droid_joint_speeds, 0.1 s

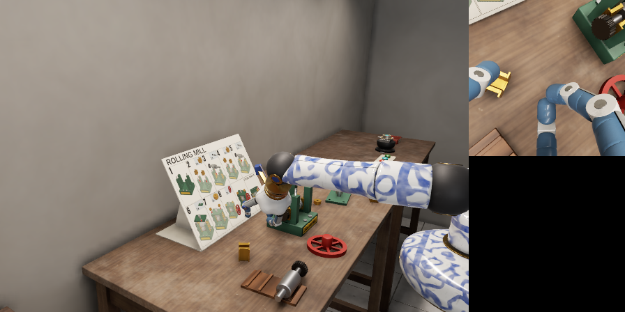R joints -83 76 -84 90 44 59 155, 558 199 940, 39 -50 -77, -85 -52 -9, 32, tips 0 -56 147, 7 4 147, -8 4 147. Torso joints 520. Base. Camera 100 1064 1402, 53 -80 -28, -83 -56 1

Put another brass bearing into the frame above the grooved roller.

[0.35, 0.38, 0.15, -0.82, -0.13, 0.29, 0.30, 0.78, 0.000, 0.000, 0.000, 0.000, 0.000, 0.000, 0.000, 0.000, 0.000, 0.001, 0.000, 0.000, 0.00]
